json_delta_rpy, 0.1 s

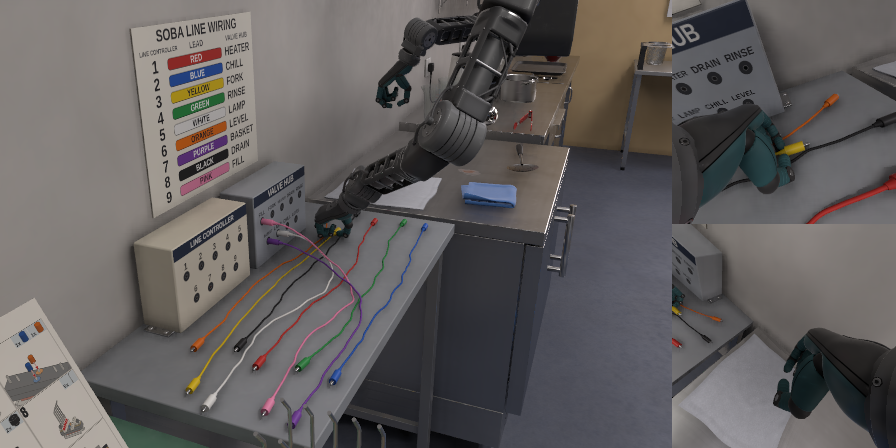R 335 -257 264, -21 1 -98, 98 0 -21, 4, tips 17 33 106, 18 61 108, 6 43 74, -10 40 66. L 434 116 -2, -2 -30 -96, -100 8 0, 2, tips 18 -34 106, 18 -59 108, 6 -43 74, -10 -40 66. Base. Camera 83 1600 672, 21 -90 -39, -97 -23 0

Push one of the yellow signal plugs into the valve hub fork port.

{"left": {"position": {"x": 0.4, "y": -0.1, "z": -0.1}, "grip": 0.00, "thumb": {"thumb_x": -0.4, "thumb_y": 2.2, "thumb_z": 0.1}, "index": {"index_x": -0.1, "index_y": 2.1, "index_z": 0.2}}}
